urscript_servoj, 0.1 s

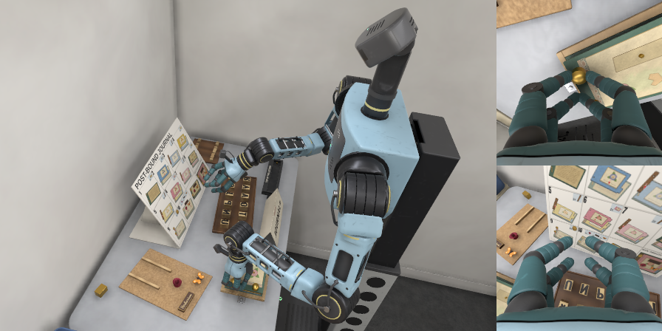R joints 0 25 -34 118 1 -56 115, 483 -82 197, 71 27 -65, 36 -93 0, 16, tips 19 -16 131, 19 16 131, -19 16 131, -19 -16 131. L joints -8 20 -26 106 15 -95 95, 316 184 48, -7 3 -100, -41 -91 0, 15, tips 19 15 130, 19 -16 131, -19 -4 130, -19 5 130. Torso joints 809. Base. Camera 254 830 1083, 9 -76 -64, -98 -19 9
servoj([-0.0079, 0.4281, -0.6012, 2.0602, 0.0187, -0.9824, 2.0010]) # right
rq_move(218) # right
set_thumb([0.019, -0.016, 0.131]) # right
set_index([0.019, 0.016, 0.131]) # right
set_middle([-0.019, 0.016, 0.131]) # right
set_ring([-0.019, -0.016, 0.131]) # right
servoj([-0.1317, 0.3491, -0.4493, 1.8514, 0.2544, -1.6498, 1.6578]) # left
rq_move(221) # left
set_thumb([0.019, 0.015, 0.130]) # left
set_index([0.019, -0.016, 0.131]) # left
set_middle([-0.019, -0.004, 0.130]) # left
set_ring([-0.019, 0.005, 0.130]) # left
set_torso([0.809])
set_base([0.000, 0.000, 0.0000])

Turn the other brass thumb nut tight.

set_middle([-0.019, 0.016, 0.132]) # right
servoj([-0.1163, 0.3818, -0.4778, 1.8542, 0.2756, -1.6437, 1.5667]) # left
rq_move(255) # left
set_thumb([0.019, -0.015, 0.112]) # left
set_index([0.019, 0.028, 0.096]) # left
set_middle([-0.019, 0.035, 0.094]) # left
set_ring([-0.019, -0.035, 0.094]) # left
